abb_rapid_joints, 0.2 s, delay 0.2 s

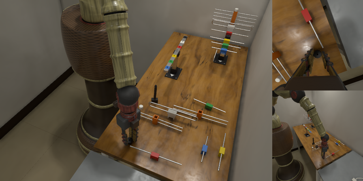R joints 26 42 47 62 0 28 -25, 581 -265 27, 0 0 -100, -2 -100 0, 29. Torso joints 375. Base. Camera 1010 -637 851, -53 51 -68, 69 72 0
MoveAbsJ [25.9,42.1,47.4,62.2,0.4,28.0,-25.2], vmax, fine, tool0;
g_MoveTo 28.9;
Set_torso [375.4];
Set_base [0.0,0.0,0.0];

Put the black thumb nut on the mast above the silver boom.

MoveAbsJ [23.8,38.6,47.7,64.7,0.1,28.4,-26.8], vmax, fine, tool0;
g_MoveTo 19.5;
Set_base [0.0,0.1,0.0];
